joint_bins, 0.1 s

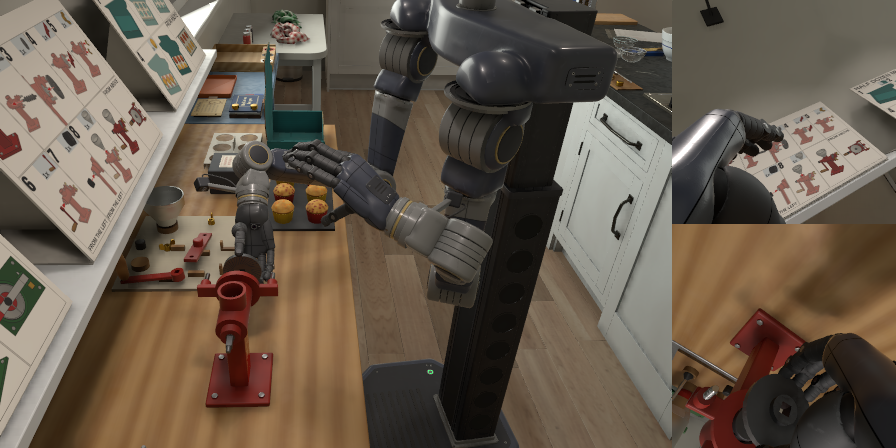R joints -34 23 17 86 42 -86 119, 463 130 162, 10 99 0, -4 0 -100, 62, tips 15 10 125, 21 86 126, 4 86 125, -12 79 122, -27 81 109. L joints 31 1 34 130 108 -90 -44, 343 234 381, 71 -58 -40, -34 21 -92, 96, tips 15 12 123, 21 -106 124, 4 -106 125, -13 -107 122, -28 -104 102. Torso joints 608. Base. Camera 434 959 781, -14 -83 -54, -99 16 2

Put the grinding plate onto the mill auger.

127 129 127 127 127 129 129 125 128 128 128 128 128 128 128 128 128 128 128 128 128 128 128 128 128 128 128 128 128 128 255 128 128 128 128 128 128 128 128 128 128 128 128 128 128 128 128 128 128 128
